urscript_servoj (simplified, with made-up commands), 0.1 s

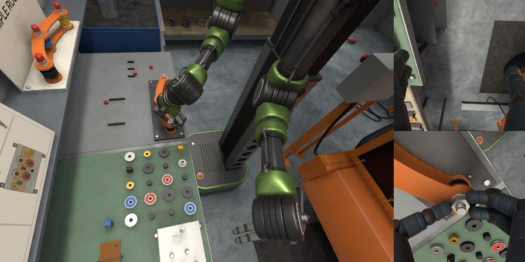R joints -56 6 83 -37 -91 -88, 362 93 63, -5 3 -100, -80 59 6, 17, tips 0 -17 127, 12 16 129, -12 18 130. L joints 64 -8 109 -40 -108 -77, 161 540 130, 3 8 -100, -100 7 -2, 126, tips 0 75 145, 12 -74 147, -12 -74 147. Torso joints 825. Base. Camera 419 519 702, -21 -49 -84, -97 20 12
right: servoj([-0.9767, 0.1075, 1.4438, -0.6411, -1.5812, -1.5291])
right: rq_move(221)
right: set_thumb([0.000, -0.017, 0.127])
right: set_index([0.012, 0.016, 0.129])
right: set_middle([-0.012, 0.018, 0.130])
left: servoj([1.1154, -0.1413, 1.9035, -0.6921, -1.8926, -1.3399])
left: rq_move(0)
left: set_thumb([0.000, 0.075, 0.145])
left: set_index([0.012, -0.074, 0.147])
left: set_middle([-0.012, -0.074, 0.147])
set_torso([0.825])
set_base([0.000, 0.000, 0.0000])

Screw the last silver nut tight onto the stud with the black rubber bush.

right: servoj([-0.9692, 0.0355, 1.5265, -0.6069, -1.3138, -1.9090])
right: rq_move(217)
right: set_thumb([0.000, -0.018, 0.128])
right: set_index([0.012, 0.015, 0.130])
right: set_middle([-0.012, 0.018, 0.131])
left: servoj([1.1150, -0.1397, 1.9014, -0.6921, -1.8926, -1.3395])
set_base([0.000, 0.000, 0.0003])
